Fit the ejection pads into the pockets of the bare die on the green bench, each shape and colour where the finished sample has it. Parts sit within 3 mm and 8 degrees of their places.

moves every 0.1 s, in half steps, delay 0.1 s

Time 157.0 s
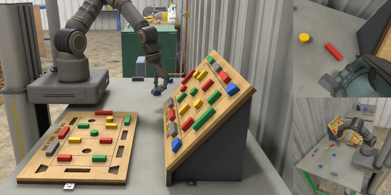C520 R509589516478592532571537440010t512526605i518548606m504550605e455492561

R423498384492462494500
R427498382490462492500t504518494
R431498380488464488500
R435498376486464484500
R441498371486464482500e506498410
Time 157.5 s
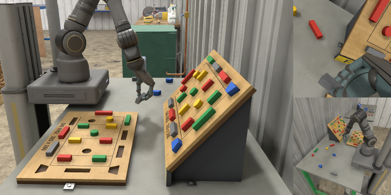C520 R494589491477595520586530459010t513526605i518548606m504550605e453485540

R449498369484464480500e522512411
R457502367483466476500e534526409
R465506365485466474500e538540399
R473518369485466472500e539556389
R481530378487468474500
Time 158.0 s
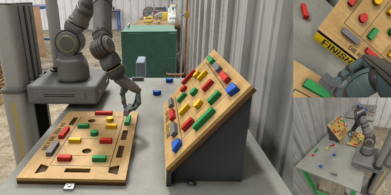C520 R484589463489599506597512480010t513526605i518548606m504550605e459491520

R490540412492474480500
R495544446496482488500
R499534476498490494500
hold
hold
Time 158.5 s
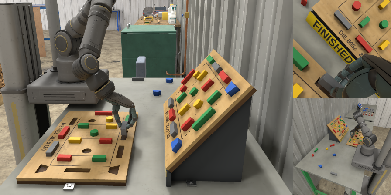C520 R483597448500600500600500496010t513526605i518548606m504550605e463501506

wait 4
R500500502
hold
hold
hold
R500502500506506496500
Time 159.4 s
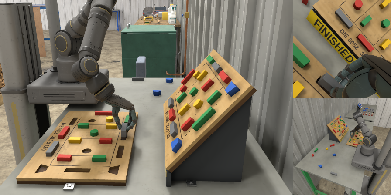C520 R483597448500600500600500496010t513526605i518548606m504550605e463501506

R500504500510510494500
R500506500510510494500
R502508500
R502510500
R502512500
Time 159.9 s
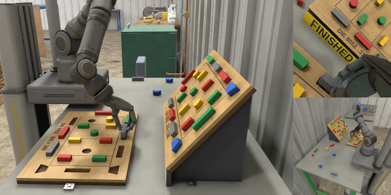C520 R483598448503600505600497491010t513526605i518548606m504550605e463502504

R500514500
R500518500
R500518500
R502518500
hold
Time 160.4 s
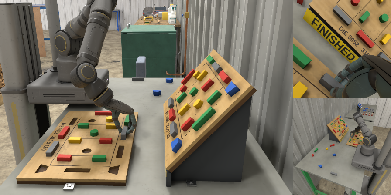C520 R483601448504600505600497491010t513526605i518548606m504550605e464503503

hold
hold
R500504500t503514496i499490496m500497499
R500498500t501505499i500497499m500499500
R500496500t500499500i500501500m500501500
Rt500499500i500501500m500501500
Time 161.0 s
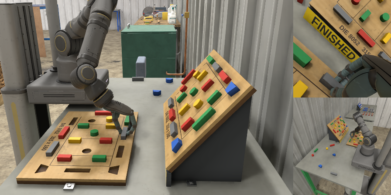C520 R483601448503600505600497491011t513526605i518549606m504550605e463503503

R502494500t500498500i500501500m500502500
R502490500t500498500i500502500m500502500
R500476502t500495499i500507499m500505499
R500460510t500490499i499513499m500511500
R499448538t500486499i499516499m500515500
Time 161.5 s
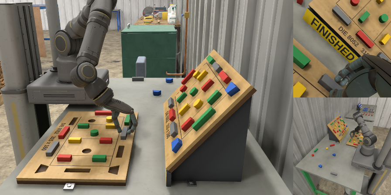C520 R483599448503600505600497491021t513521604i518554606m504555605e462501505

R502444570t500490500e472438569
R504456602498498500500t500495500e462432583
R513474624
R523490633498498502500
R533498633
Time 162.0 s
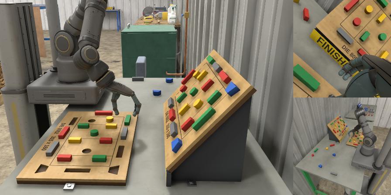C520 R484590463503600503600497491046t513510604i518568605m504568605e457490517

R547500631498496502500
R557500625
R569500620500496502500
R577500614500498502500
R587500608498498502500
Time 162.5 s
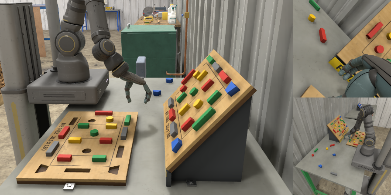C520 R495590492502600502600498493046t513510604i518568605m504569605e442481531

R593498604498498502500
R600498598498498502500
R604498596
R606500591498498500500
R608500589498496500500
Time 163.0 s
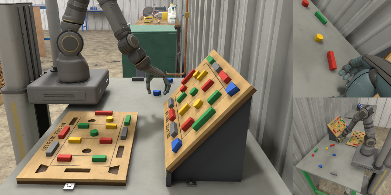C520 R515590513500600500600500494046t513510604i518568605m504569605e447483537

R608500587
R610504583
R604512580e561540543
R596522574
R569532554
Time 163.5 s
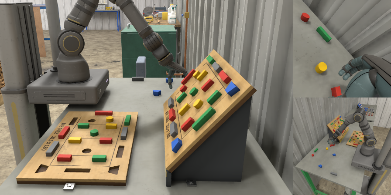C520 R538591531500600499600500496046t513510604i518568605m504569605e460490545

R545538535
R520528514
R508514504
hold
hold
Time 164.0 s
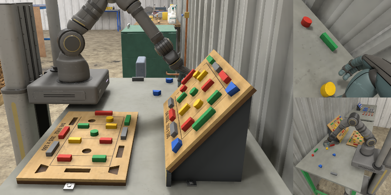C520 R545597537500600500600500496046t513510604i518568605m504569605e465495548

hold
R502512498502502500500t500504500i500497500m500498500
R502524496t500506500i500495500m500495500
R502532496i500495500
R502530498t500504500i500495500m500496500
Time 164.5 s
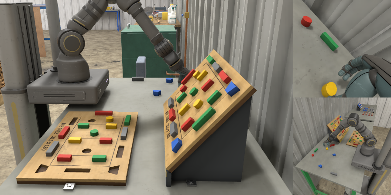C520 R545600537500600500600500495039t513514604i518565605m504566605e467497549

R502522498t500504500i500496500m500496500
R500514500i500496500m500496500
R500506498t500503500i500496500m500496500
Rt500503500i500496500m500496500
Rt500504500i500496500m500496500
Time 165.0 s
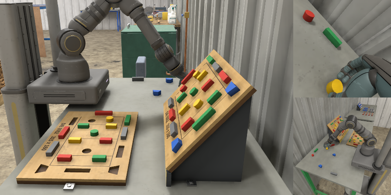C520 R546603537500600500600500495028t513518604i517559605m504560605e469499552

R500498500i500496500m500496500
R500482498t500504500i500496500m500496500
R496462496t500499500i500501500m500496500e479470460
R482436482i500501500m500496500e459450447
R463422467t500504499i500497499m499500500e441440451
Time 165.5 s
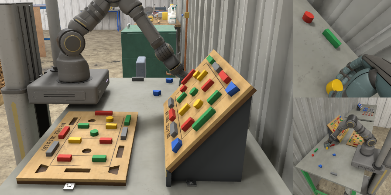C520 R545600537500600500600500495023t513520605i518556605m504554605e466495547

R439430443t500511497i500493498m500499499e431440452
R416454426t501515497i500491498m500498499
R402478414t501514497i500491498m500496498
R396492410t501514496i499490497m500495498
R396500408t501514496i499489497
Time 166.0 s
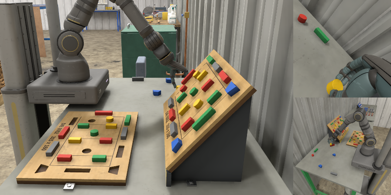C520 R530589524500600500600500495018t513523604i518554605m503554605e451484537

R398502406
R398502406500506502500
R400502404500510502500
R402502402500516502500
R404500400500518500500
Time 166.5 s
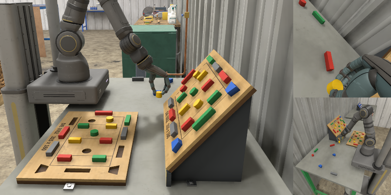C520 R511589506500600500600500493018t513523604i517554605m503554605e443481532

R406500398500520500500
R408500398500520500500
R411500396500520502500
R413500394500520502500
R417500390500520502500
